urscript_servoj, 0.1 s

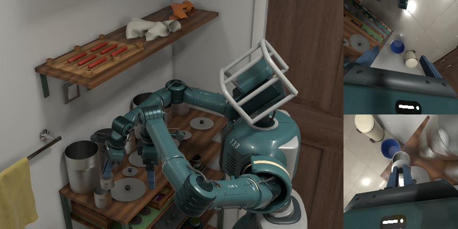R joints 98 22 -99 79 -94 67 35, 597 -57 147, 35 15 -93, 41 -91 0, 13. L joints 126 44 -95 107 -59 102 -114, 379 171 329, 0 0 -100, 0 100 0, 110. Torso joints 392. Base. Camera 224 1253 1176, 7 -86 -50, -100 -7 -2
servoj([1.7051, 0.3836, -1.7348, 1.3824, -1.6493, 1.1613, 0.6142]) # right
rq_move(224) # right
servoj([2.2034, 0.7635, -1.6500, 1.8668, -1.0241, 1.7760, -1.9984]) # left
rq_move(0) # left
set_torso([0.392])
set_base([0.000, 0.000, 0.0000])

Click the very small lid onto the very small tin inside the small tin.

servoj([1.6990, 0.3664, -1.7323, 1.3489, -1.6452, 1.1601, 0.5970]) # right
rq_move(255) # right
set_base([0.000, 0.000, -0.0003])
